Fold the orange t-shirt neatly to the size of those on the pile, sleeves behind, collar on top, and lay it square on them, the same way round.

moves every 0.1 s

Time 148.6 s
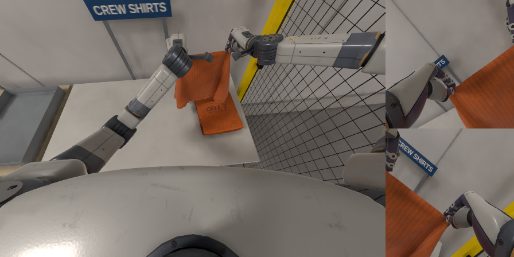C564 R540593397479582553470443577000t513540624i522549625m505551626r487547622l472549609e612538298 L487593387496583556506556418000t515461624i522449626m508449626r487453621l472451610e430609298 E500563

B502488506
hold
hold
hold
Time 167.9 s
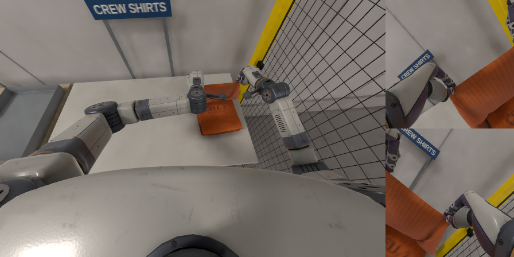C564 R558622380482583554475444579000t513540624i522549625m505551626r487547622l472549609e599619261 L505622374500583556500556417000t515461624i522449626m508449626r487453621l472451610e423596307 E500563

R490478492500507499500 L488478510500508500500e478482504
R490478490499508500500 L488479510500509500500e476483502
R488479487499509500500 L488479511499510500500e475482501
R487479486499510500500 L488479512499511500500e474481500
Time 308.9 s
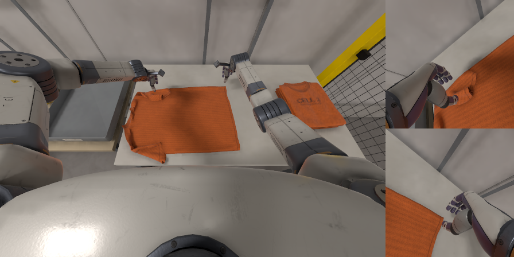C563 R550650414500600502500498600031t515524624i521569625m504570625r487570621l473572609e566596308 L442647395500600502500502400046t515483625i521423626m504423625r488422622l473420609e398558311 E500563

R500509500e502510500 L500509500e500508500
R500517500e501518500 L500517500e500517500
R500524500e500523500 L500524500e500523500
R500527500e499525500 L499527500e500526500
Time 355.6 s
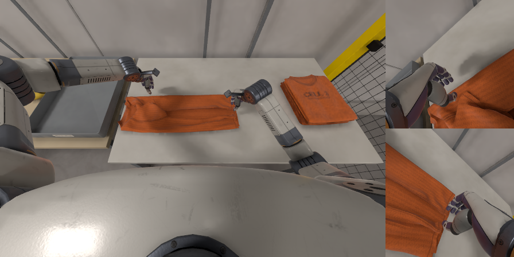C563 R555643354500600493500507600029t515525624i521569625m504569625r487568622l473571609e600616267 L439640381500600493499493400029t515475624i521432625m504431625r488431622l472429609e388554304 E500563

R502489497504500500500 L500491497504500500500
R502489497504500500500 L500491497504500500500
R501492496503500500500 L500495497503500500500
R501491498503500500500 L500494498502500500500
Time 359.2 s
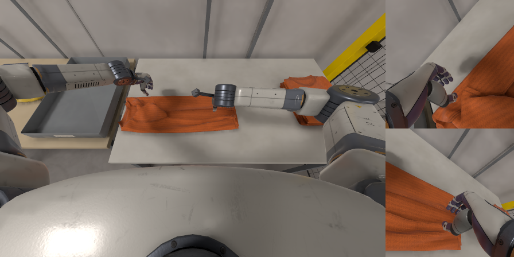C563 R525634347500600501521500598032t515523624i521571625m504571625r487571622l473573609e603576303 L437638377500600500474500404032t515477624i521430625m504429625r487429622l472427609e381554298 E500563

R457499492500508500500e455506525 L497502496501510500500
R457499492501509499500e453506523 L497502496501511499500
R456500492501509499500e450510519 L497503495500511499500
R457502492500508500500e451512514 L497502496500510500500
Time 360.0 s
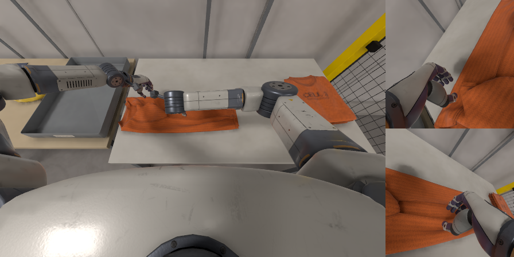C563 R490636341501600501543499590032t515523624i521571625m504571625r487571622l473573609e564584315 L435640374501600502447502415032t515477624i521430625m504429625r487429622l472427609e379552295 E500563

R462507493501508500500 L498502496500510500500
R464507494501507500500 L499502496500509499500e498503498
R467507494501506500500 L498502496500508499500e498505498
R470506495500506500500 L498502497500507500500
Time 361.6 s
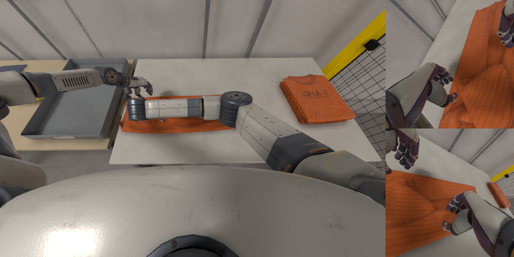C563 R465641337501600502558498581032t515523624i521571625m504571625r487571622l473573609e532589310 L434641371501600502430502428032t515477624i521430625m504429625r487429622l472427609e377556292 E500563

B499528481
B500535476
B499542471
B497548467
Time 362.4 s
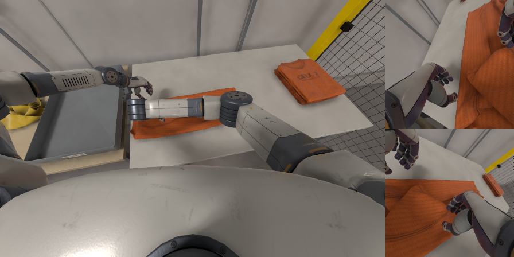C563 R465641337501600502558498581032t515523624i521571625m504571625r487571622l473573609e534589312 L434641371501600502430502428032t515477624i521430625m504429625r487429622l472427609e379556292 E500563

B486570452
B483570452
B481571450
B478571449
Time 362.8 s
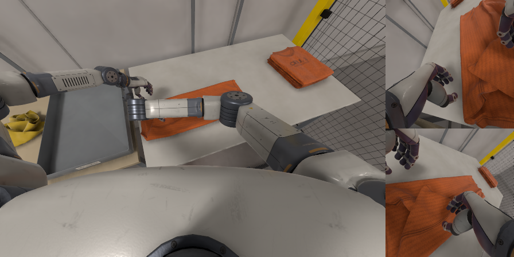C563 R465641337502600502558498581032t515523624i521571625m504571625r487571622l473573609e534589312 L434642371502600502430502428032t515477624i521430625m504429625r487429622l472427609e380556292 E500563

B475568451
B473567451
B472564452
B472559455
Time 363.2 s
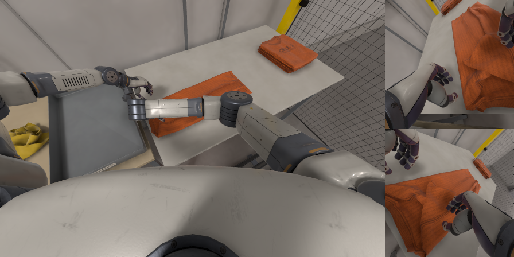C563 R466641337502600502558498581032t515523624i521571625m504571625r487571622l473573609e535589313 L434642371502600502430502428032t515477624i521430625m504429625r487429622l472427609e380556293 E500563

B471555457
B472549461
B473544464
B476537469
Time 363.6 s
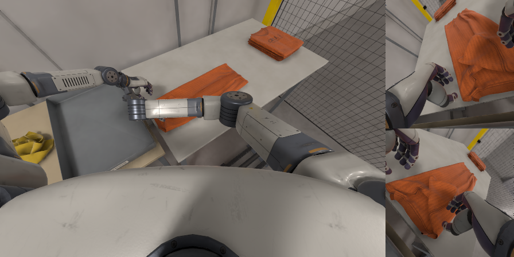C563 R466642337502600502558498581032t515523624i521571625m504571625r487571622l473573609e534589312 L434642371502600502430502428032t515477624i521430625m504429625r487429622l472427609e379556293 E500563

B478532473
B481526477
B485520482
B490513488
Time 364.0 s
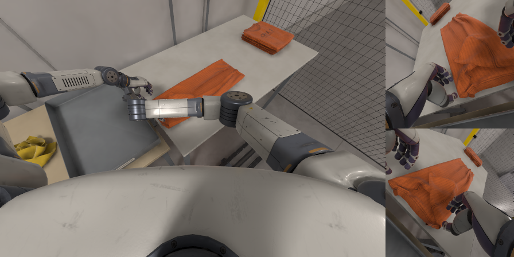C563 R466641337502600502558498581032t515523624i521571625m504571625r487571622l473573609e533589311 L434642371502600502430503428032t515477624i521430625m504429625r487429622l472427609e378556293 E500563

B494507493
hold
hold
hold
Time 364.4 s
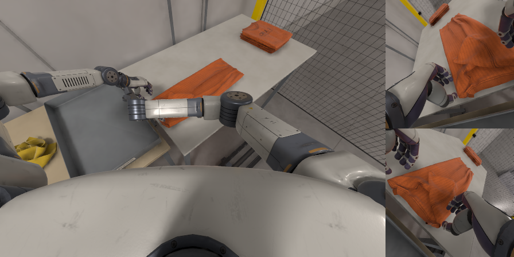C564 R465642336502600502558498581032t515523624i521571625m504571625r487571622l473573609e532589310 L434642371502600502430502428032t515477624i521430625m504429625r487429622l472427609e377556293 E500563

hold
hold
R500504500 L501503500
R502508501 L502508501
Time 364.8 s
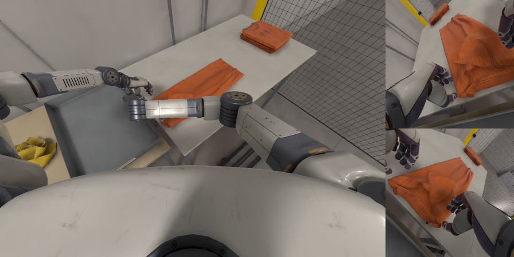C563 R466643337502600502558498581032t515523624i521571625m504571625r487571622l473573609e533589310 L434642371502600502430502428032t515477624i521430625m504429625r487429622l472427609e377556293 E500563

R503512502 L503512502
R503513503 L504513502
R502515503 L505515502
R502516503 L504516502
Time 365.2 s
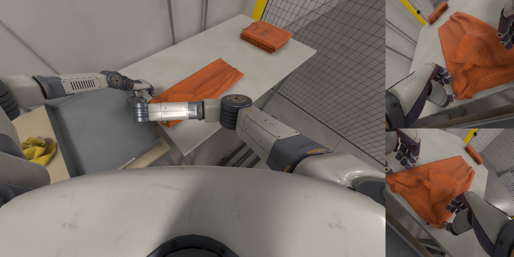C563 R467648338502600502558498581032t515523624i521571625m504571625r487571622l473573609e533591309 L436648372502600502430502428032t515477624i521430625m504429625r487429622l472427609e379559295 E500563

R502517503 L504517502
R503517503 L504517502
R503516502 L505516502
R503515502 L505514501
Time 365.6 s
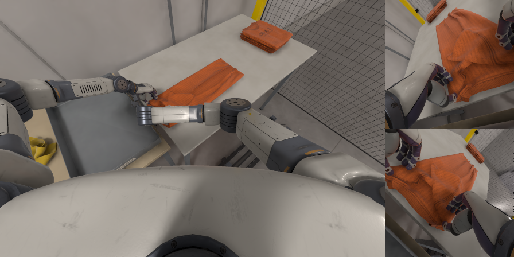C563 R468655339502600502558498581032t515523624i521571625m504571625r487571622l473573609e534594307 L438655373502600502430502428032t515477624i521430625m504429625r487429622l472427609e382563297 E500563

R502512502 L503512501
R502510502 L502510501500499500500
hold
R500502500 L501502500
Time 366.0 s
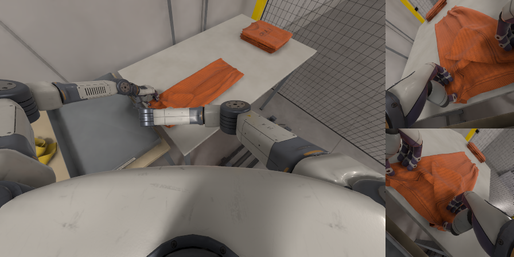C563 R468658339502600502558498581032t515523624i521571625m504571625r487571622l473573609e534596306 L439658373502600502431502428032t515477624i521430625m504429625r487429622l472427609e384566298 E500563

hold
L500500500
hold
L500501500
R500502500 L500502500
R500503500 L500503500
R500504500
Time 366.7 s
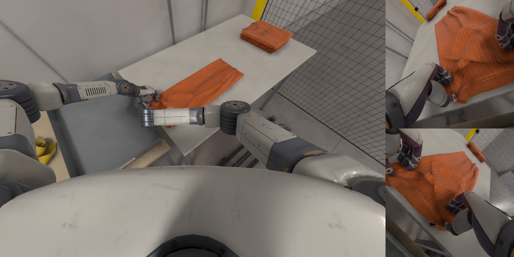C563 R468659339502600502558498581032t515523624i521571625m504571625r487571622l473573609e534596306 L438659373502600502431502428032t515477624i521430625m504429625r487429622l472427609e384566298 E500563

R500503500 L500502500
R500504500
L500502501
L500503501
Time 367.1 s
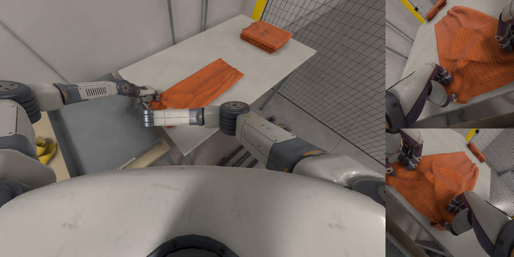C563 R468659340502600502558497581032t515523624i521571625m504570625r487571622l473573609e533596306 L438659373502600502431503428032t515477624i521430625m504430625r487429622l472427609e384567298 E500563

hold
R500504501 L500503500
Ri500499500
hold
Lt500500501i500499501
Li500498501
Rm500501501
Rt500505500i500495500m500496501r500495500l500496500 Lt500494500i500505500m500504501r500505500l500505500
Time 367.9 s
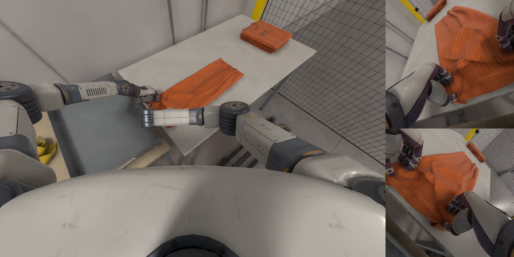C563 R468659340502600502558497581032t515523624i521570625m504570625r487571622l473573609e533596306 L439659374502600502431503428032t515477625i521431626m504430625r487429622l472427609e384567299 E500563

Lt500493500i500506500
Ri500495500m500495500r500495500l500495500 L499504500i500506500m500505500r500505500l500505500
Rt500504500i500495500m500495500r500495500l500495500 Lt500494500i500507500m500506500r500505500l500505500
R500503499t500504500i500495500m500495500r500495500l500495500 Lt500494500i500507500m500506500r500505500l500505500
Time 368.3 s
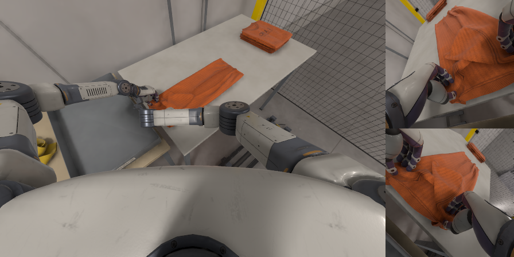C563 R468659340502600502558497581023t515527624i521566626m504565625r487565622l472567609e533596306 L439659374502600502431503428021t515471625i521436626m504435626r487436622l472433609e384567298 E500563

Rt500504500i500494500m500495500r500494500l500494500 Lt500494499i500508499m500506499r500505500l500505500
Rt500505500i500494500m500495500r500494500l500494500 Lt500493499i500509499m500506499r500506500l500505500
R500504500t500505500i500493500m500495500r500494500l500494500 Lt501493499i500508499m500506499r500506500l500505500
Rt500505500i500493500m500495500r500494500l500494500 Li500507499m500505500r500506500l500505500
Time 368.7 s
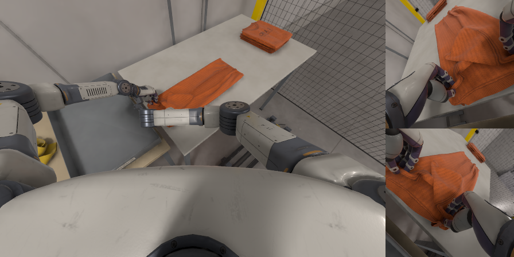C563 R468659340502600502558497581014t516531625i521561626m504560626r487558622l472560610e533596306 L439659374502600502431503428008t514465625i521443626m504442625r487443622l472440609e384567298 E500563

Rt499506500i500492499m500494500r500494500l500494500 L498505499t501495500i500502499m500505500r500506500l501505500
R499504499t499507500i500491499m500494500r500494500l500494500 Lt500494500m500505500r500506500l501505500
Rt499507499i500491498m500494499r500494499l500494500 Lt500493500m500505500r500506500l500505500
R499504499t500509499i500496499m500498499r500494499l501495500 Lt501498499m500506499r500505500l500505500
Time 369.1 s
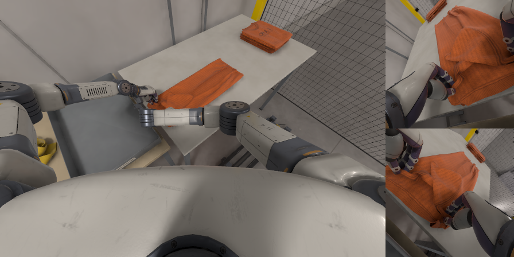C563 R468659340502600502558497581006t515534626i521555627m504555626r487551622l472552610e533596306 L439659374502600502431503428004t514463626i522444626m504445626r487450622l472446609e384567299 E500563

Rt501518494i499489496m500495497 Lt501488496i499506498m500503498r500502499
Rt503530487i498483493m501492496 Lt503475490i499513495m501507496
R500503500t504538480i498477490m501488495 Lt505464483i498519492m501509495l500501500
Rr501499500 L499504499t505463481i498520492m501511495
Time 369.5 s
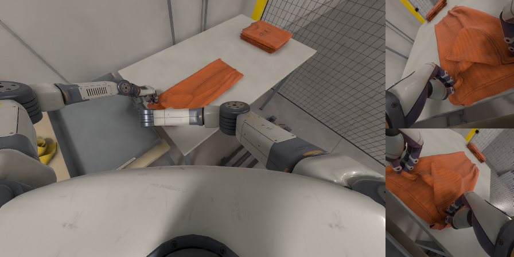C563 R468659340502600502558497581001t515538625i520553626m504554625r487548622l473549610e533596306 L439659374502600502431503428000t515460625i521445625m504446625r487452621l472450609e384567298 E500563

R500504500
Li499520491
R500504499 Lt505464481l500501500
Lr500501500
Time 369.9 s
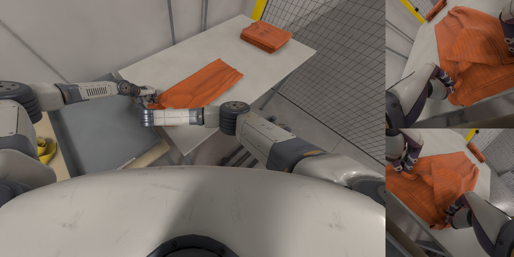C563 R468659340502600502558497581000t515538625i520553626m504554626r487548622l473549610e533596306 L439659374502600502431503428000t513459625i519445626m504446625r487452621l472450609e384567299 E500563

Rt505537481i499477490m501489495
hold
Rm501488495
Rt504538480i498477489
hold
Rm499488494
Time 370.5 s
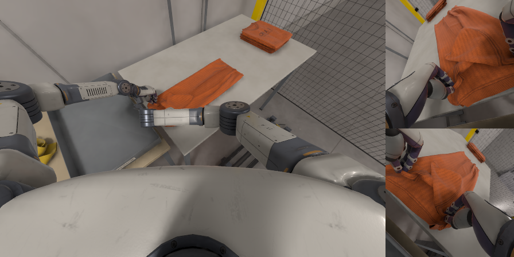C563 R468659340502600502558497581000t516538625i521552626m506553626r487548622l473549610e533596306 L439659374502600502431503428000t513459625i519445626m504446625r487453621l472451609e384567299 E500563

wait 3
Rt504539480
hold
hold
R500498500500499500500 L498499500
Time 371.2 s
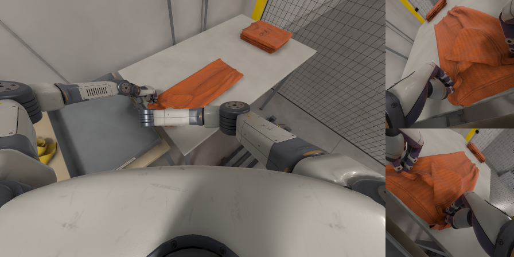C563 R468659340502600502558497581000t516538625i521552626m503553626r488547622l473549610e533596306 L439659374502600502431503428000t513459625i519445626m504446625r487453621l472451609e384567299 E500563

R501492500 L499493500
R501486501 L499487501500500500500
R501482501 L501481502
R502479501501500500500 L501479501501500499500
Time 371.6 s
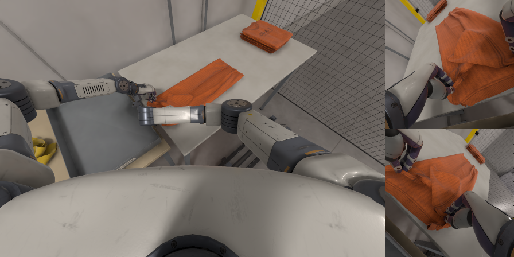C564 R469654340502600502557497582000t516538625i521552626m503553626r488547622l473549610e535595307 L439654373502600502431503428000t513459624i519445626m504446626r487453621l472451609e383564297 E500563

R502477501501500499500 L502477501
R503476502 L502476502
R503475502e503487508 L503474504500501499500e497485499
R505474503501500499500 L504474504
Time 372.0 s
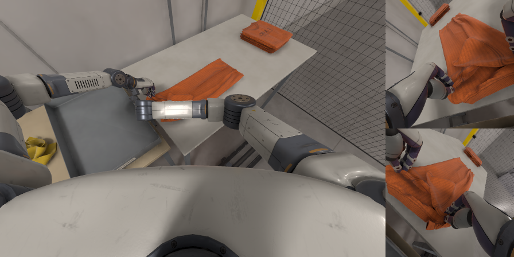C563 R470645340502600503557496582000t516538625i521552626m503553626r488547622l473549610e537591310 L440645374503600503431504428000t513459624i519445626m504446626r487453621l472451609e381559296 E500563

R505473504 L505473505501500499500
R506474504501500499500 L506473505
R507473505501500499500 L506473507501500499500
R508474506501500499500e507481510 L507475507501500498500
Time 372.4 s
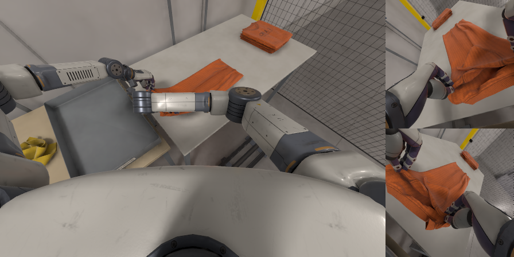C563 R472634342504600505557494582000t516538625i521552626m503553626r488547622l473549610e539586313 L442634377504600504431506428000t513459624i519445626m504446626r487453621l472451609e380554296 E500563

R509475507501500499500e507474513 L508475508
R508477507501500499500e507470513 L508477507501500499500
R508479506e506474510 L507478507
R508480506501501499500e506479507 L506481507501500499500
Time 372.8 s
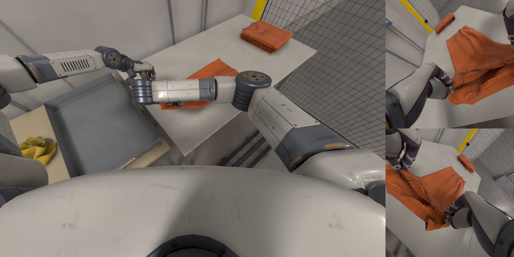C564 R476624345505600507557492582000t516538625i521552626m503553626r488547622l473549610e542575318 L445624379506600505431508428000t513459624i519445626m504446626r487453621l472451609e381551297 E500563

R507482505e506481506 L506482507
R506485505e505480506 L506485505
R505487504e505483505 L505487505
R503492502e503489503 L503492503501500500500
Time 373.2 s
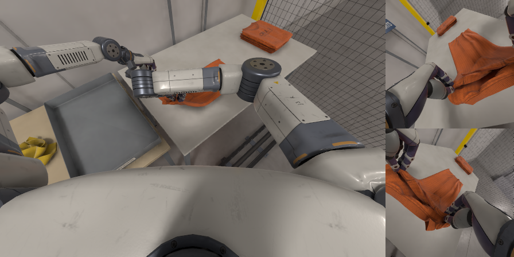C563 R478617347505600507558491581000t516538625i521552626m503553626r488547622l473549610e544568320 L447618382507600506431509428000t513459624i519445626m504446626r487453621l472451609e382548298 E500563

R501497501e501496501
hold
hold
hold
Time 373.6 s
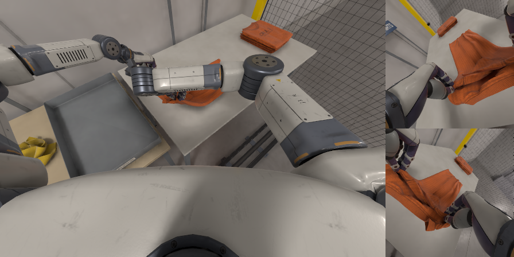C563 R479617347505600507558491581000t516538625i521552626m503553626r488547622l473549610e544567320 L448617382506600507431509428000t513459624i519445626m504446626r487453621l472451609e382548298 E500563

R500500500501500500500
hold
L501500500
hold
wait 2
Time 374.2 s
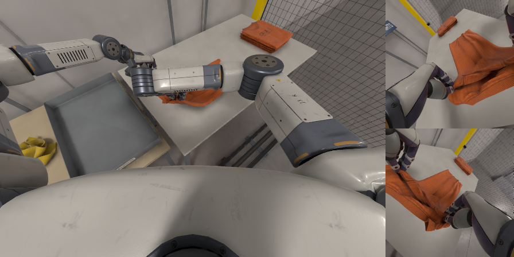C563 R479617347505600508558490581000t516538625i521552626m503553626r488547622l473549610e544567320 L448617382506600507431509428000t513459624i519445626m504446626r487453621l472451609e382548298 E500563

B502498500
B507492500
B513484500
L502501502 B520475500
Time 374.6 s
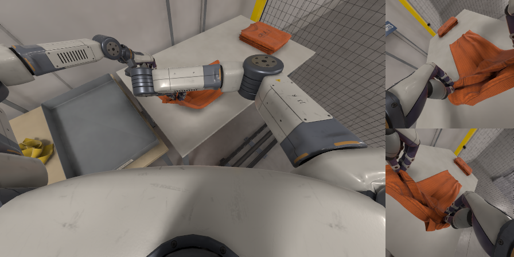C563 R479616347506599508558490581000t516538625i521552626m503553626r488547622l473549610e544567320 L448617383507600507431510429000t513459624i519445626m504446626r487453621l472451609e382548298 E500563

B526468500
B532461500
B536456500
B541451500
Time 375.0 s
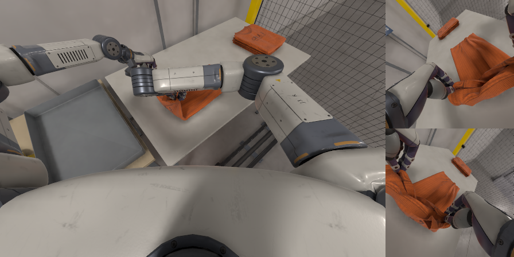C563 R479616347506599508558490581000t516538625i521552626m503553626r488547622l473549610e542567318 L448617383507600507431510429000t513459624i519445626m504446626r487453621l472451609e380548297 E500563

B542449500
B543447500
B543447500
B543447500
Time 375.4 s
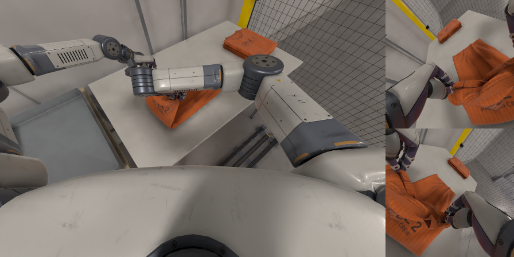C564 R478617347505600508558490581000t516538625i521552626m503553626r488547622l473549610e541567318 L448617382506600507431509428000t513459624i519445626m504446626r487453621l472451609e379548296 E500563

B541450500
R499500499 B538454500
B532460500
B528466500
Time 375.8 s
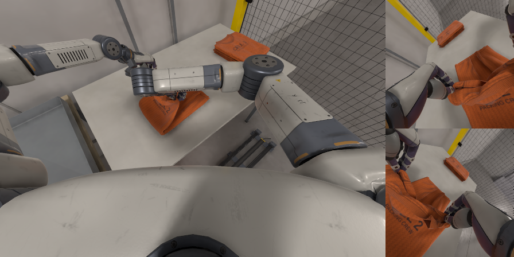C564 R478617347505600508558491581000t516538625i521552626m503553626r488547622l473549610e541567318 L448617382506600507431509428000t513459624i519445626m504446626r487453621l472451609e380548296 E500563

B523473500
B516481500
B508489500
hold
